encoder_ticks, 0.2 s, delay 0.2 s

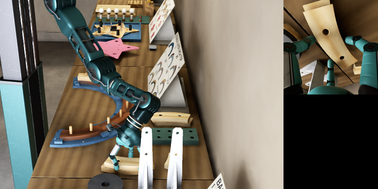R joints 39 44 47 -39 -101 -77, 429 -369 891, 0 0 -100, 83 56 -1, 80, tips 0 -49 153, 42 24 153, -41 24 152. Torso joints 743. Base. Camera 635 -1575 1788, -12 88 -45, 99 15 2
2490,2546,2577,1603,900,1171,80,0,-49,153,42,24,153,-41,24,152,743,0,0,2048

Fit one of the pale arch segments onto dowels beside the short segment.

2490,2548,2564,1604,909,1178,84,0,-49,153,42,24,152,-43,25,152,743,0,0,2048
